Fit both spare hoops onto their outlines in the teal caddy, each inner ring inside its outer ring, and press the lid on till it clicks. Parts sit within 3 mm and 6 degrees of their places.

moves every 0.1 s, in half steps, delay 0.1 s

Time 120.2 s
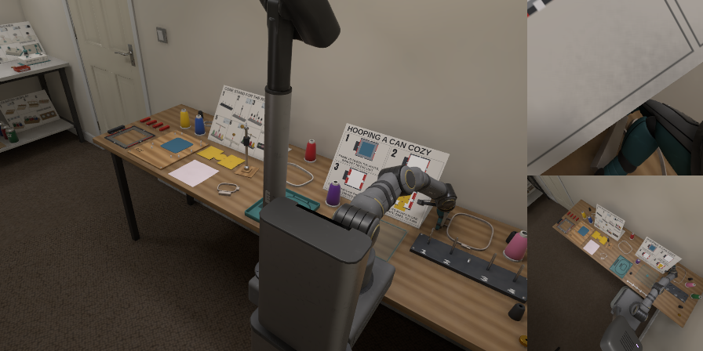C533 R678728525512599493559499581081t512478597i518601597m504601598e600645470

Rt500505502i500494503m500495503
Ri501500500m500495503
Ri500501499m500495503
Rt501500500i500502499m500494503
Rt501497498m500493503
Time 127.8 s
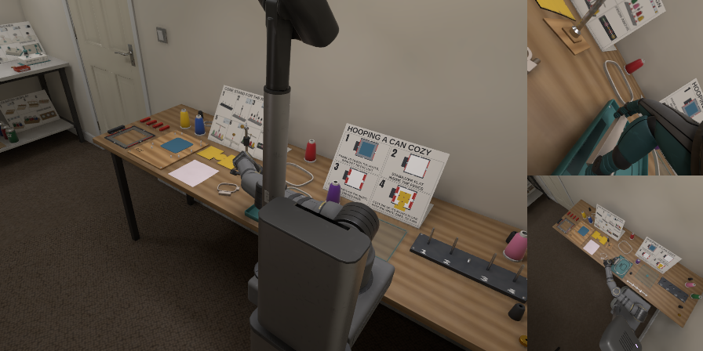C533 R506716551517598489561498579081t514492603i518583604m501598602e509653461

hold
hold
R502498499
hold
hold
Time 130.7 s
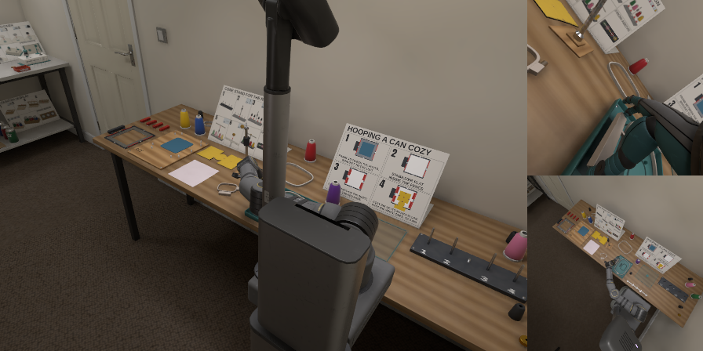C533 R506720551507600496559499580081t513490602i523614587m503597603e505653457

R505518496513496518500
R503518496510498513500
R503516496506498508500
R502514499
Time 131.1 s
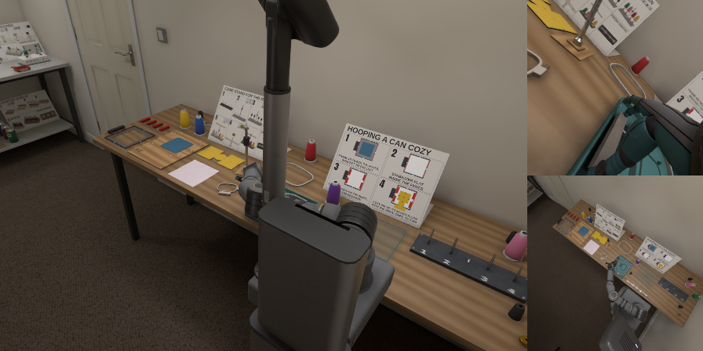C533 R506723551498600503558499581081t512490602i523614587m503597603e502651452

hold
hold
hold
hold
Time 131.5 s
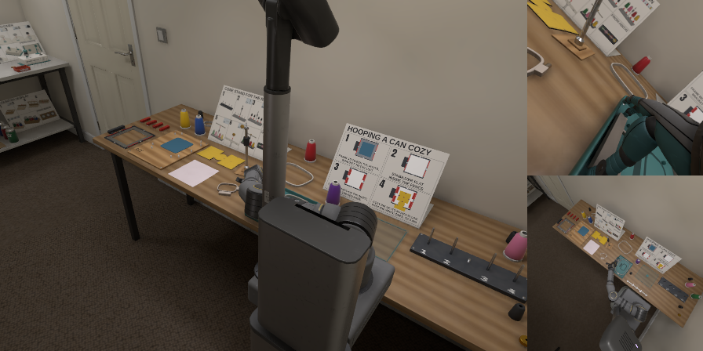C533 R506724551496600504558499582081t513490601i523614587m503597603e502652452

Rt500514504i501505495m501484503
Rt500505501i500502498m500495501
Rt500500499i500499501m500501500
Rt499499499m500501499
Rt499497499i500498502m500501499
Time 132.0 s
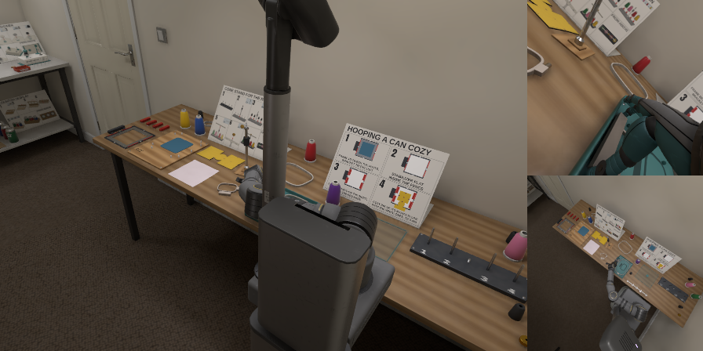C533 R506724551496600504558499582081t513489601i523615586m503599602e502652452

Rt500497499m500502498
Rt500492496i499499501m500506495
Rt500489495i497498502m500509492
Rt500489494i496497502m501508492
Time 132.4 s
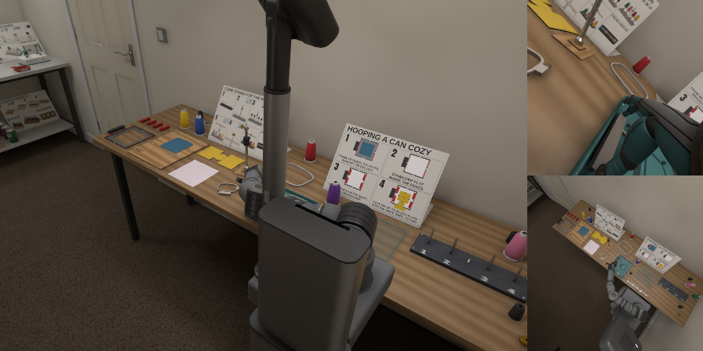C533 R506724551496600504558499582081t512484599i522614587m503603599e502652452

Rt501491495
Ri498498501
Rt500496497i499498501
Ri499497502
R502490499
R502478499
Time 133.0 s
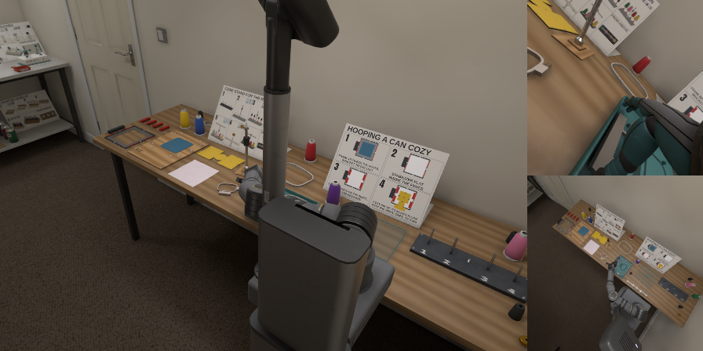C533 R506724551496600504558499582081t512471592i518610590m504609592e502652452

R502460499m500499501
R502444499
R503430501
R503424501e494464487
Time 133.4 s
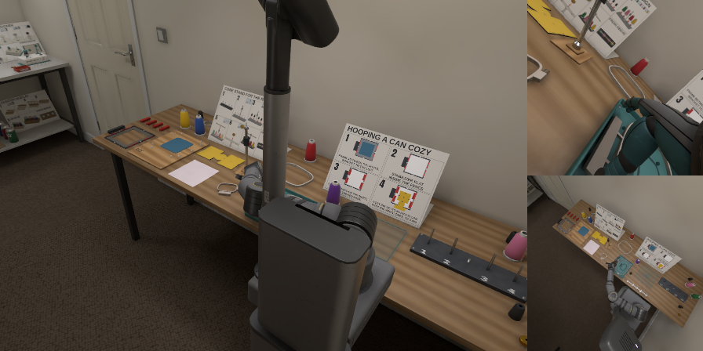C533 R506720551496600504558499582081t512471591i518608591m504609593e501649451

R502432499
R502444499
R502460499
R503474501
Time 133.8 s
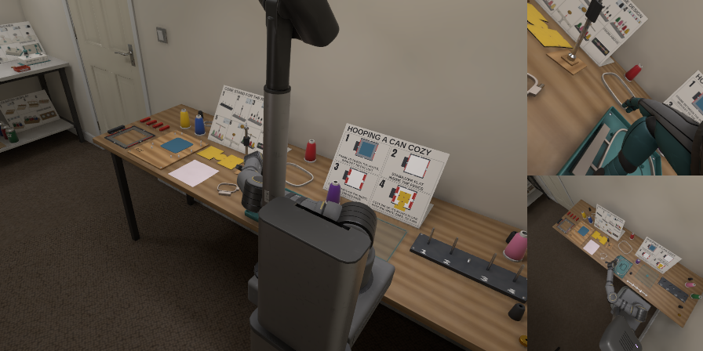C533 R506709551496600504558499582081t512471591i518608591m504608593e500643450

hold
hold
hold
hold
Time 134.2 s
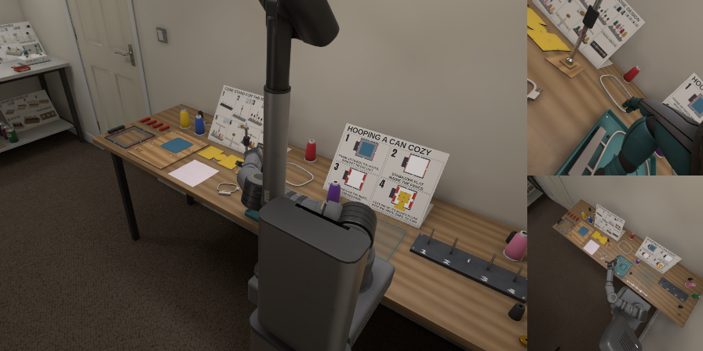C533 R506706551496600504558499582081t512471591i518608591m504608593e500642449

hold
B499504500
B498512500
R500500500 B496521500
B494529500
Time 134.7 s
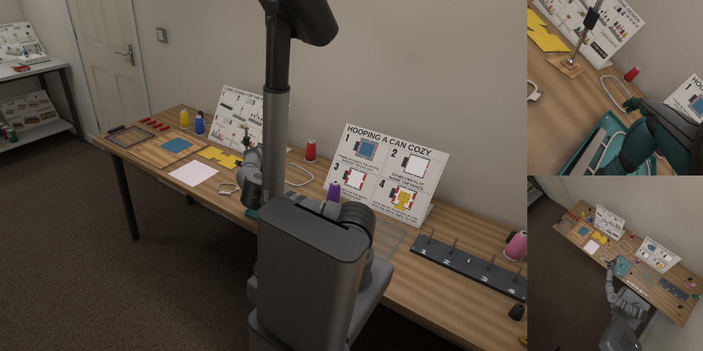C533 R504705551496600504558499582081t512471591i518608591m504608593e499642450

B492537500
B490545500
B489552500
B488557500
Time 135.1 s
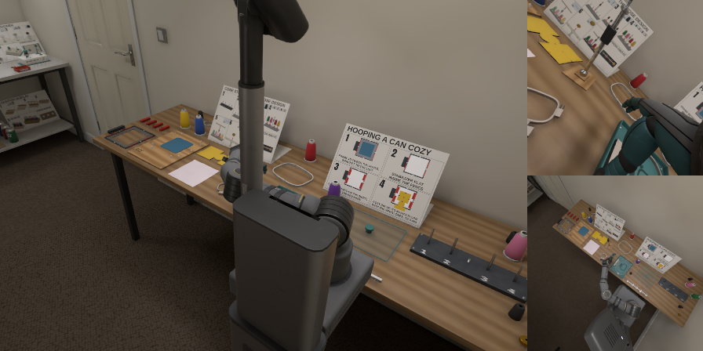C533 R491706558496600504558499582081t512471591i518608591m504608593e485642457

B487562500
B486566500
B485569500
B485570500
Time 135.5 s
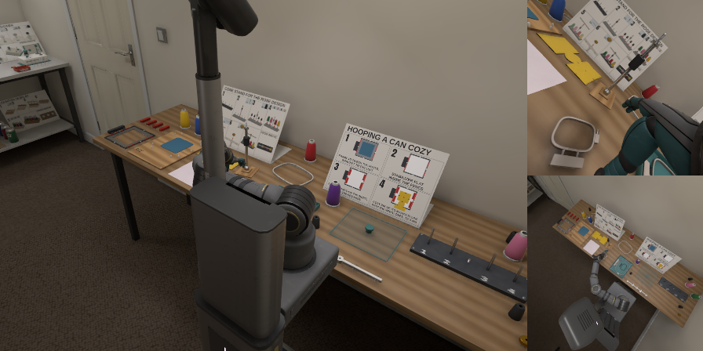C533 R467706570496600504558499582081t512471591i518608591m504608593e461642469

B485571500
B485570499
B485569499
B486566500
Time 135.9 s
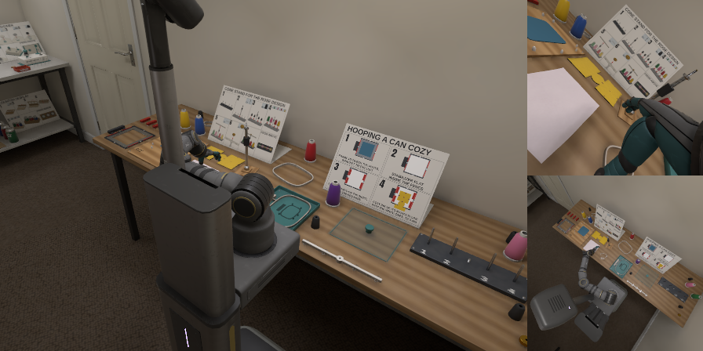C533 R439706583497600504558499582081t512471591i518608591m504608593e434642482

B487562500
B488557500
B489551500
B491544500
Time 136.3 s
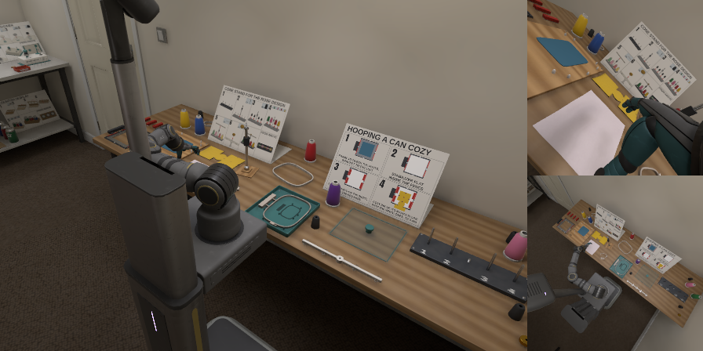C533 R415706595497600504558499582081t512471591i518608591m504608593e409641494

B492537500
B494530500
B495521500
B497512500
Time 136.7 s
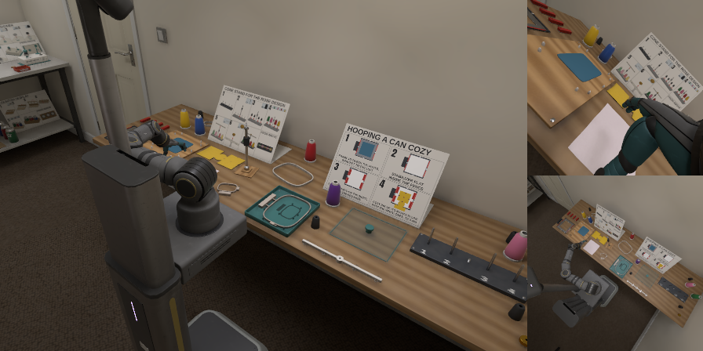C533 R400706602497600504558499582081t512471591i518608591m504608593e394641501

hold
hold
hold
hold
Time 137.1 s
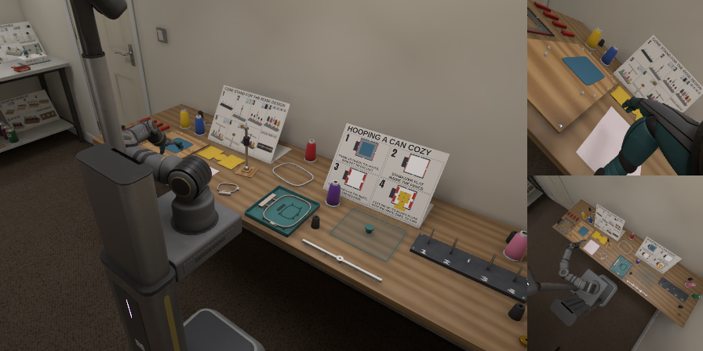C533 R397706603496600504558499582081t512471591i518608591m504608593e391641502

R512500501505506502500t500501501i500498501m500498501
R527500501513512505500t500507506i500493506m500493506
R553500504520516506500t500511509i500488509m500488509
R578500510526518508500t501510507i500488508m500488508
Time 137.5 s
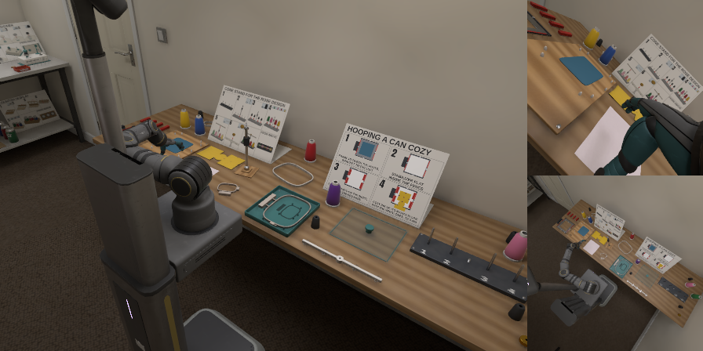C533 R399706604496600506560498580081t512472593i518606593m504606595e391642502

R605502517530522508500t501508504i500487508m500487507
R626504519533528509500t500508503i500488506m500487504
R642504507535532508500t500510504i500488504m500488502
R651504492535536508500t500504502i500487502m500490501e502504504
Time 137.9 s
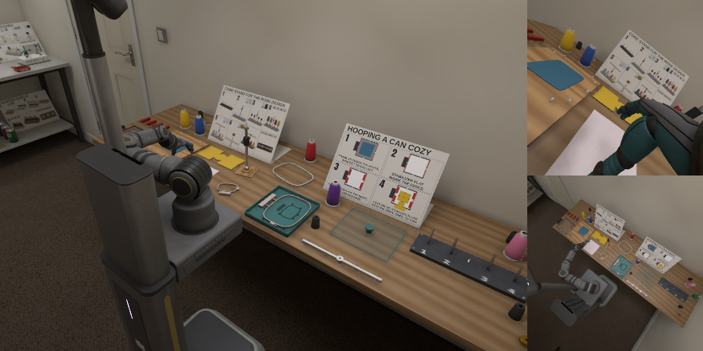C533 R412706606493597522569489572081t513484600i518592603m504591604e391642501

R655506472533534504500t500504502i500490501m500489501
R655508459529532502500t500505502i500489500m500487501
R659510452522528496500t500510502i500488500m500488500
R660510450516524492500t500510501i500489500m500488500
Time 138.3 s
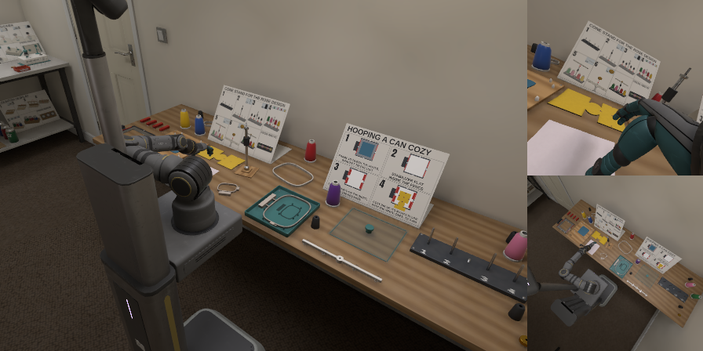C533 R436707605495591540581480555074t513490603i518577605m504576605e392640502

R659510452510518489500t500509500i500488500m500488500
R657508458503512488500t500510500i500488500m500488500
R654506466496506486500t500511500i500488500m500489500
R655506472489502485500t500511500i500494500m500494500
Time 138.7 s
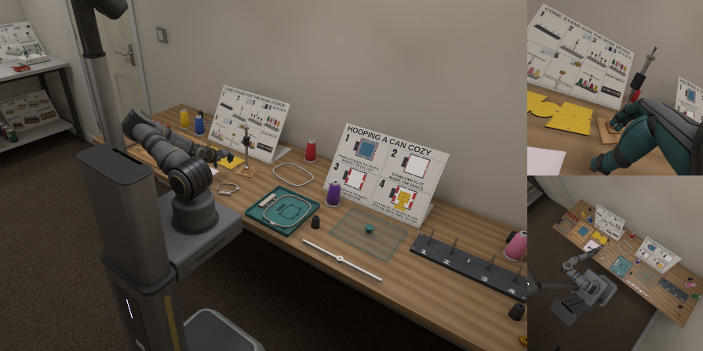C533 R462709597505588547586472544047t513502605i518562606m504562606e405623515

R657508477481498487500t500510500i500496500m500496500
R661510480474496488500t500511500
R660512489467490491500t500512500
R659514496461484496500t500504499i500497499m500498499
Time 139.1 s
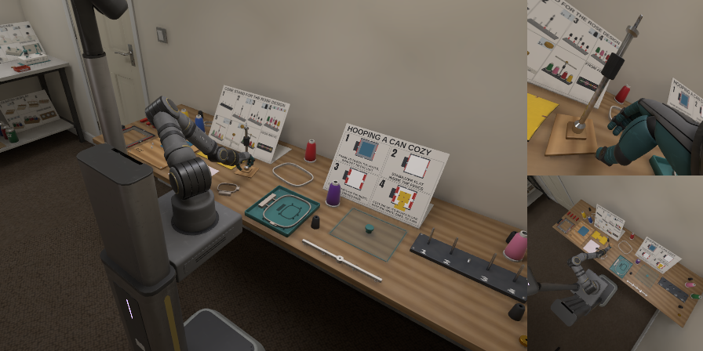C533 R487710593512591539583470546027t513515605i518555606m504555606e423618525

R656516504457480502500t501511497i500492497m500496498
R649516508456480510500t500502500i500500499m499500500
R629514506459484512500t500507499i500498500m500499500
R605512502465490514500t500511497i500496499m500498499
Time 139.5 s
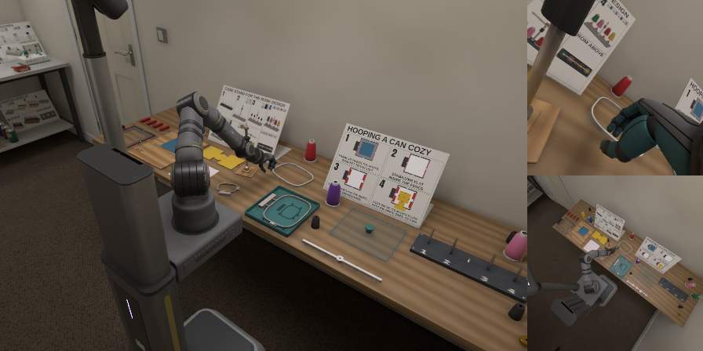C533 R511714593509598518578482559013t513525603i518549604m504552604e448616530

R571510500474496514500t499499500i500503501m500502500
R543508498483498510500
R522506499490500507500m500503501
hold
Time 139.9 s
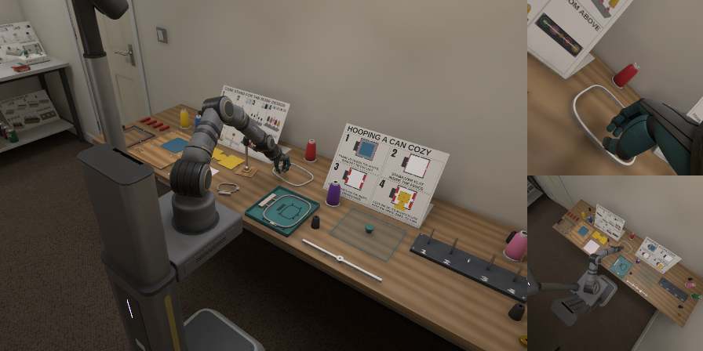C533 R524716593501600502576498564013t513527603i518552605m504553604e466618529

Rt500499501
hold
hold
hold
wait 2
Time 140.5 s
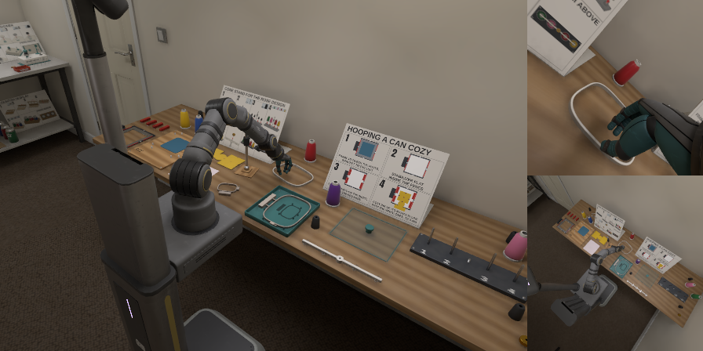C533 R525717593500600500577500564017t512524605i518554605m504554605e468618529

R497500499
hold
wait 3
R499510498
R497522499
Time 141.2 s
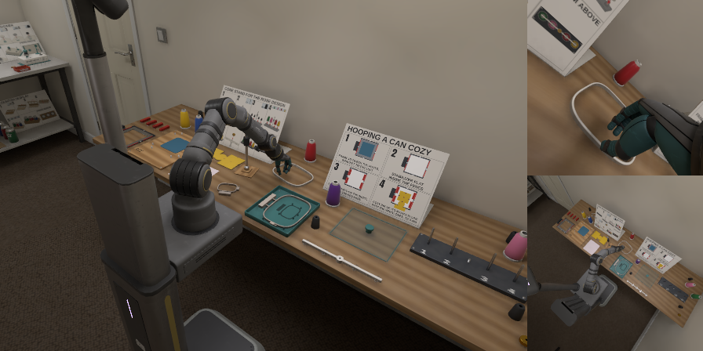C533 R525717593500600500577500564017t512524605i518554605m504554605e467618529

R497534499
R499540498503502501500
R500538500
R500532500
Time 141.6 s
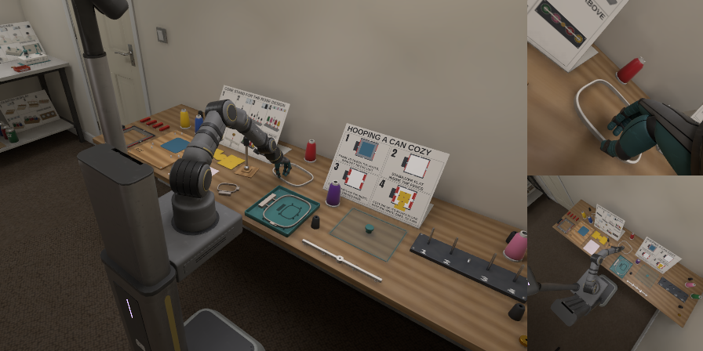C533 R524721592500600500577500564017t512524605i518554605m504554605e467621530

R500522500500500500500
R502514499
hold
hold
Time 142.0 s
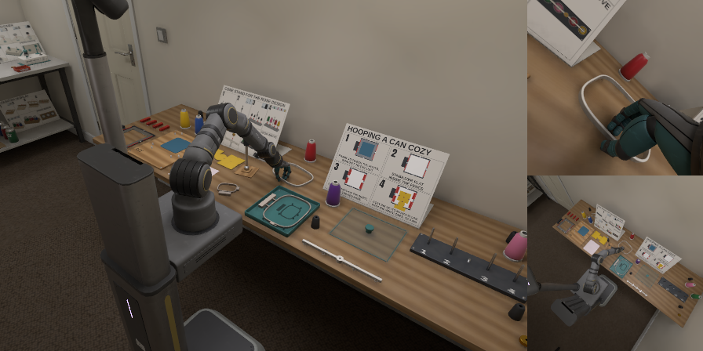C533 R524726593500600500577500564017t512524605i518554605m504554605e468624531

hold
R502500499t500504500i500498500m500498500
Rt500506500i500496500m500496500
Ri500496500m500496500
R500500500t500506499i500496500m500496500
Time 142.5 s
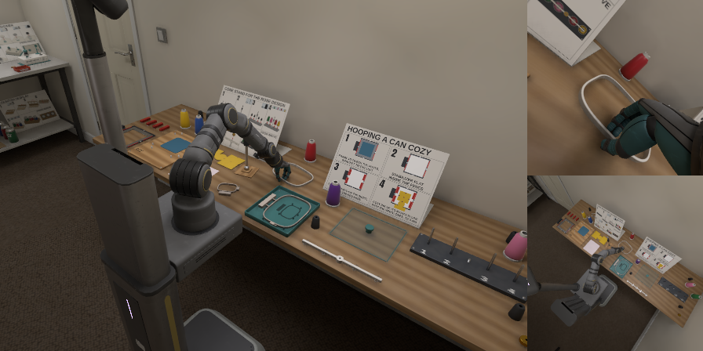C533 R524726593500600500577500564013t512527605i518552605m504552605e468625531

Rt500506499i500496500m500495500
Rt500506500i500496500
Ri500495500m500495500
Ri500495500m500495500
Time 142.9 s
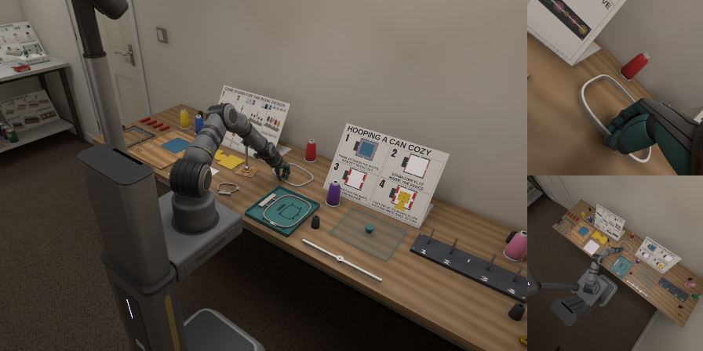C533 R524726593500600500577500564003t512532605i518547605m504547605e468625531

Rt500503499i500498500m500499500
Rt501508497i500496498m500499499
R501500497t502514494i499493496m500497497
Rt502515494i499492496
Ri499491497m500495498
hold
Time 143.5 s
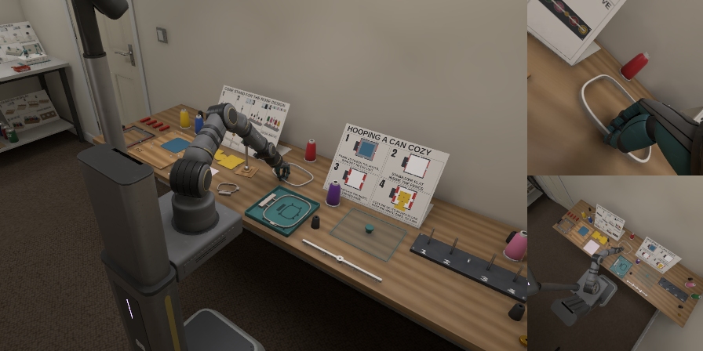C533 R524726593500600500577500564000t513534604i518546605m503547605e468624531

hold
Ri499491496
Ri499493497
Rt503513495
Ri500493497
hold
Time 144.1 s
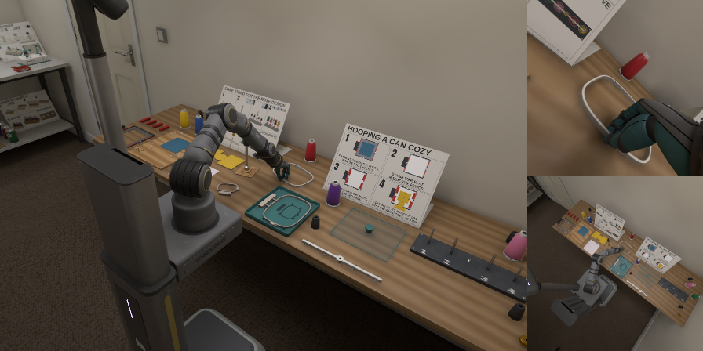C533 R524726593500600500577500564000t513534604i517546605m503546605e468624531

hold
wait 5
R502484499
R502466499
R501442497500504500500
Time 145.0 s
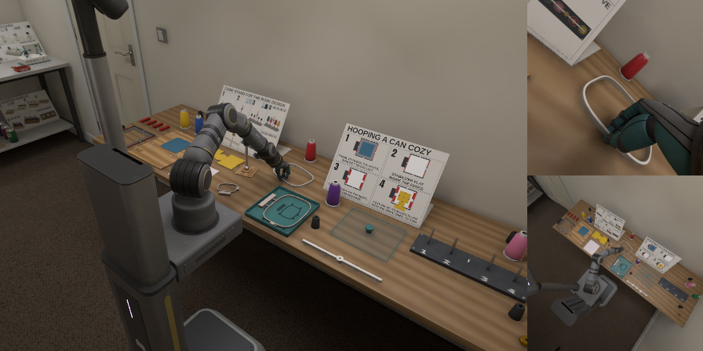C533 R524725593500600500577500564000t513534604i518546605m503546605e468624531

R500426496500510500500
R497418488500524500500
R495416476500540500500
R493422461500554500500
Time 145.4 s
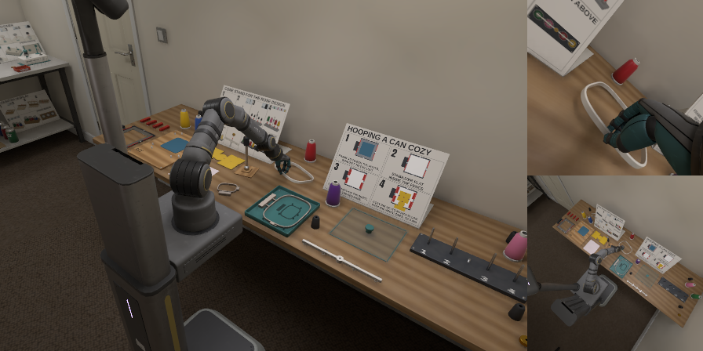C533 R524715592500600500580500560000t513535604i518547605m503546605e465618529

R490430450500564500500
R486438438499568498500
R487448429499568498500
R484456419499568498500
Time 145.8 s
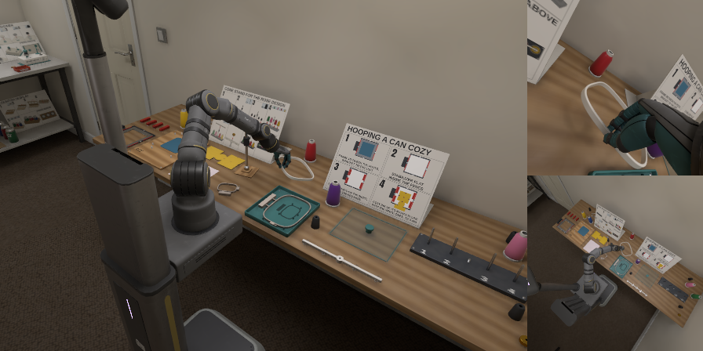C533 R522704585500600501595500533000t514535604i518547605m503546606e451613529

R484466413499568498500e438492489
R481476407499568498500
R482486405499568498500
R481496403497566499500
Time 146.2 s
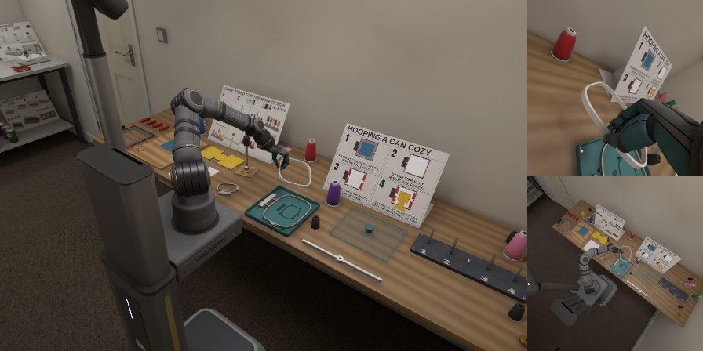C533 R520698572500600501600500496000t514535604i518547605m503546606e440612527

R480508401497566499500
R481522403497564499500
R484534408499560498500
R488546426499548498500
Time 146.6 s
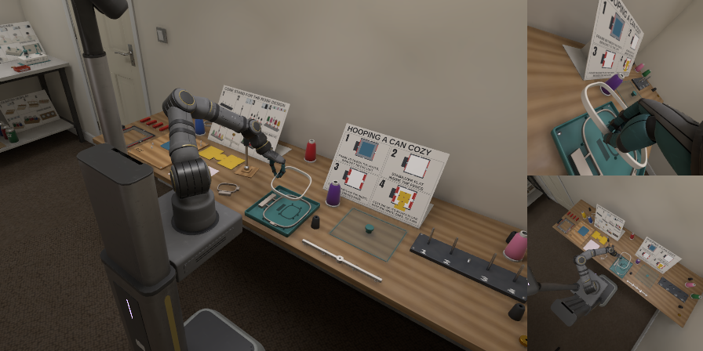C533 R516698557501600500592499461000t514535604i518547605m503546605e434612527

R493550446497536499500
R496544469
R499534483498512501500
hold
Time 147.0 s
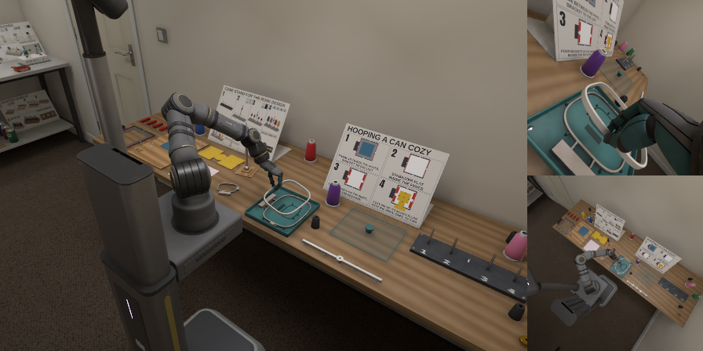C533 R514706547502600499581498442000t514535604i518547605m503546605e433617529

R500510496
hold
hold
hold
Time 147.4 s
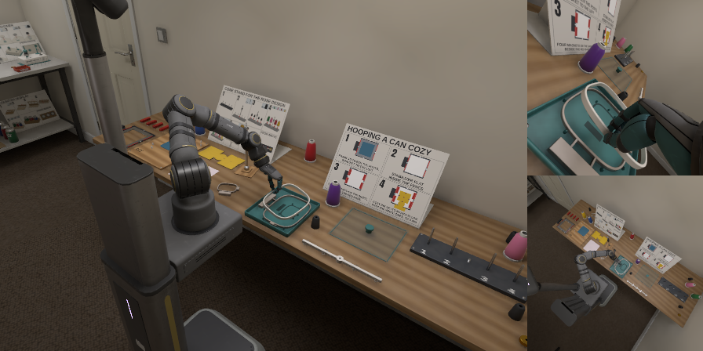C533 R514708546501600499580498440000t514535604i518547605m503546606e433618529

R500504500499492498500
R500512500499486498500
R498522501497482499500
R500528500497482499500
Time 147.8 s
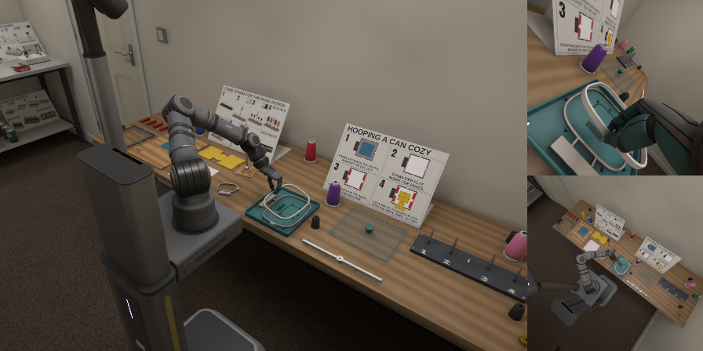C533 R514709546502600499582497443000t514535604i518547605m503546606e433619529

R500528500
R502524499
R502518499
R502514499
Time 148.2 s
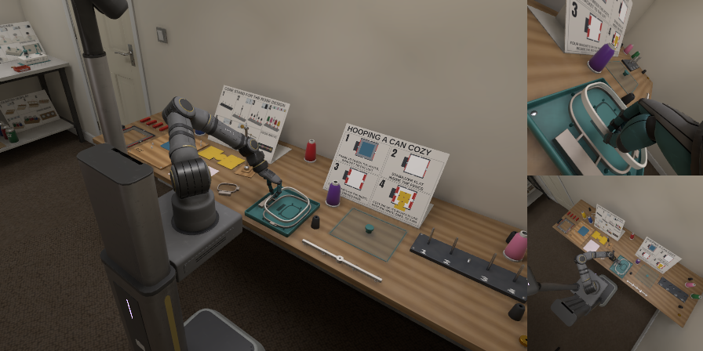C533 R514714546503600498586497449000t514535604i518547605m503546606e432621530

R502516499
R502522499
R504522498499500498500
R505518497498500496500
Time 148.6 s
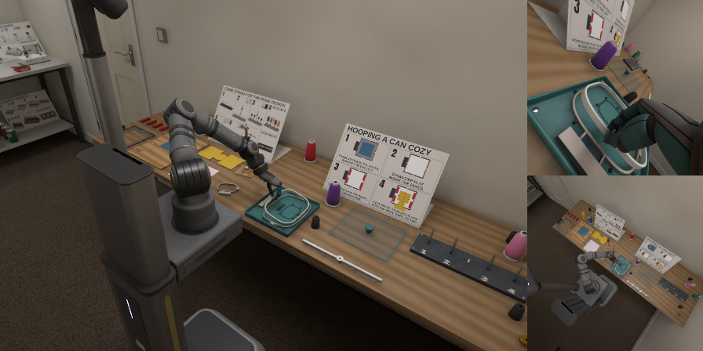C533 R514717546503600498586496449000t514535604i518547605m503546606e433622531

R504518498493500490500
R500520500491500486500
R496522502488500484500
R496520502489500485500
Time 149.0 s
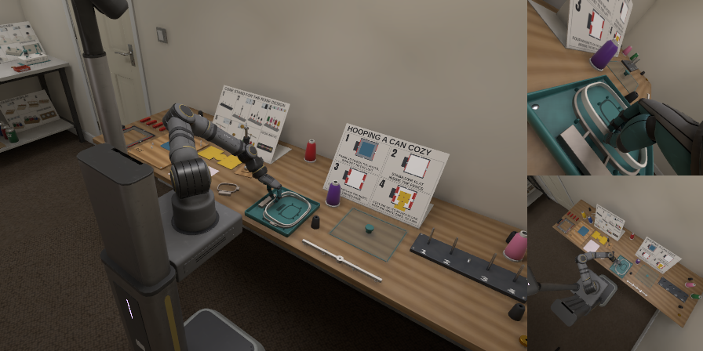C533 R514720546508600494586490449000t514535604i518547605m503546606e431627532

R498514501
R500508500
hold
hold
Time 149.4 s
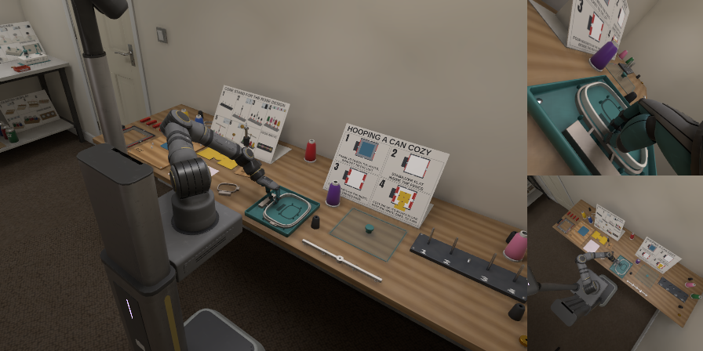C533 R514722546513599490585484450000t514535604i518547605m503546606e428633533

hold
Rt501506498i500496499m500498499
Rt500499500i500499500m500499500
Ri500501500m500501500
Rt500498500i500501500m500502500
Rt500498500i500502500m500503500
Rt500498500i500503500m500503500
Rt500496500i500504500m500504500
Rt500496500i500502499
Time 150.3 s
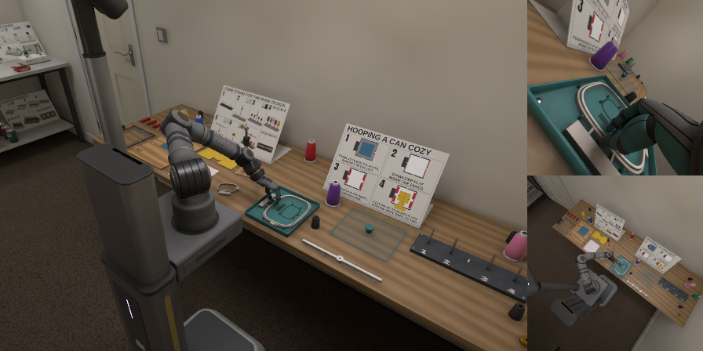C533 R514722546513599490585484450005t513532604i518550606m503549606e428634533

hold
hold
R502494499
R502482499t500499500
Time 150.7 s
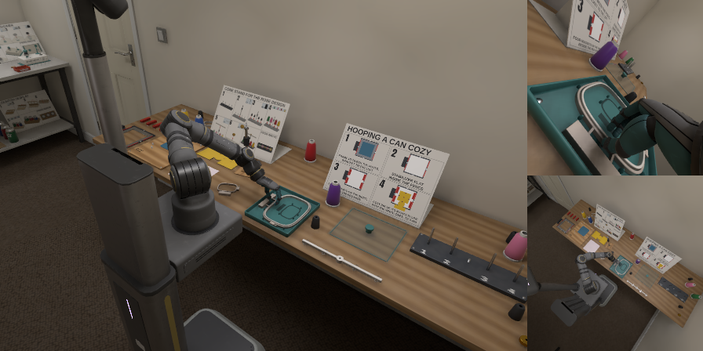C533 R514722546513599490585484450011t513528604i518552605m503552606e428634533

R502468499
R502456499
R500456500
R500466500
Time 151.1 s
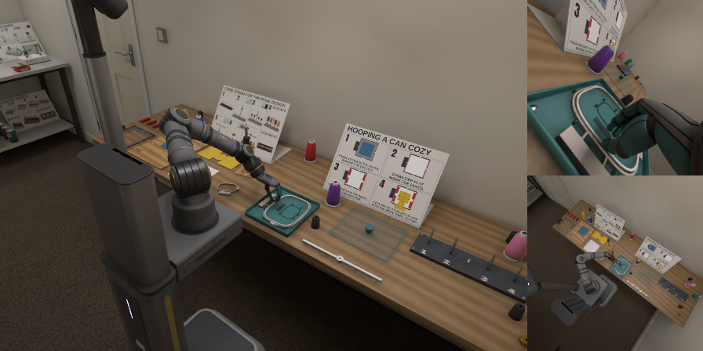C533 R514717546513599490585484450012t513527604i518552605m503552606e428631532

R502478499
hold
hold
hold
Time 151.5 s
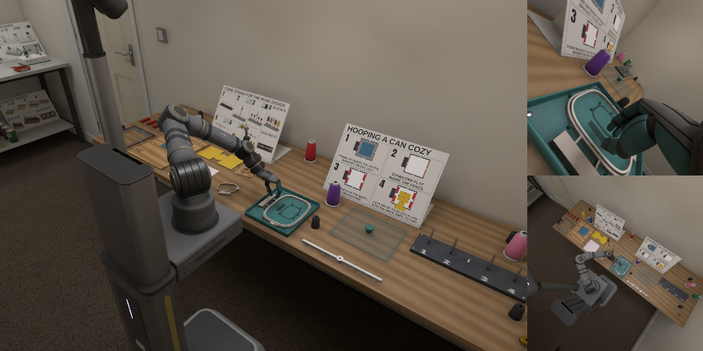C533 R514714546513599490585484450012t513527604i518552605m503552606e427628531

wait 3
Rt499496501i499506502m501497497
Rt499485502i498518503m501488487
Rt500472501i497528501m501485472
Rt501470499i496530497m501490466
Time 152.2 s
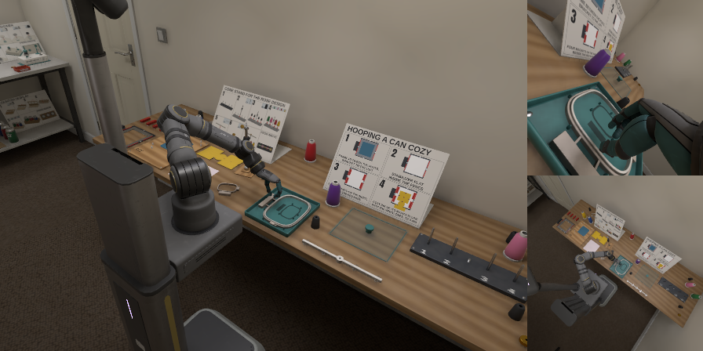C533 R514714546513599490585484450022t512519606i517563608m504544598e427628531

Rt501475497i497521496m501495473
Rt500486497
Rm501499494
Rm500500496
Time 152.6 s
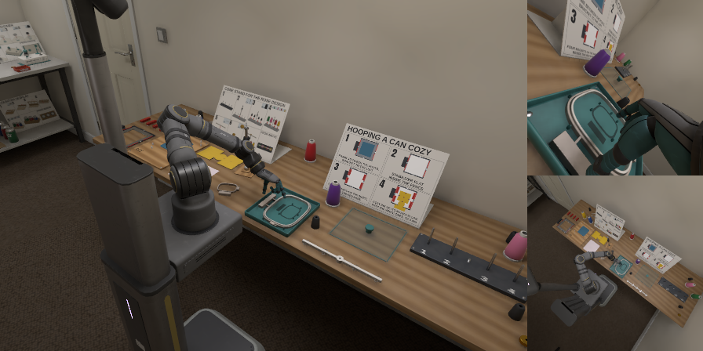C533 R514714546513599490585484450059t513491604i513589604m505536566e427628531

R500498500t500506501i500498501m500501497
R495488503505500497500t500509501i500492501
R486478504514498496500i500489501
R467470511525496493500t499506500i499493500
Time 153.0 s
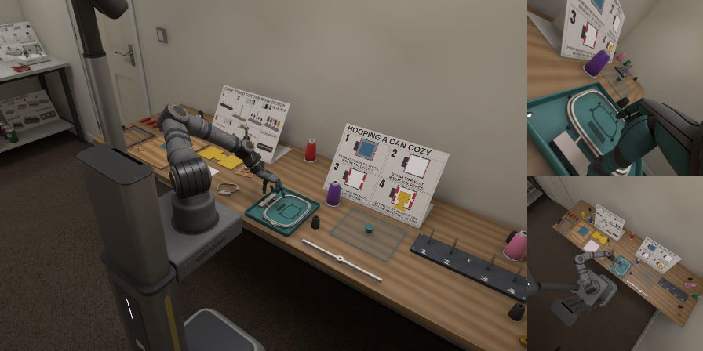C533 R514713546514599491585484449051t513497604i513583605m505537562e427628531

R450470517533496491500t499502500i499499500
R422474527540492492500t500508501i500494501m500500499
R402478535542488496500t500501500i500498500m500499500
R380486541536484501500i500499500m500500501
